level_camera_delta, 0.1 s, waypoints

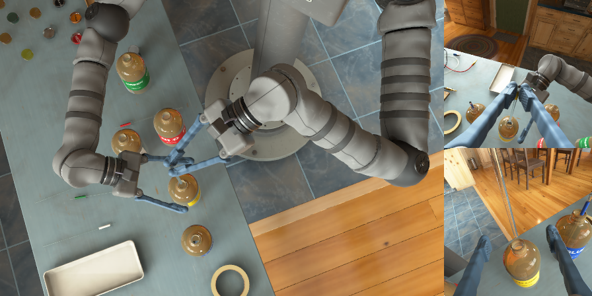R -99 1074 174, 88 47 -10, -11 0 -99, 100. L -99 869 178, -76 50 -42, -48 0 88, 4. Camera 1238, -1 97 24, 100 1 0

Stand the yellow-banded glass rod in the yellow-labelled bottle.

R499552500500500500471 L499508500500500500496
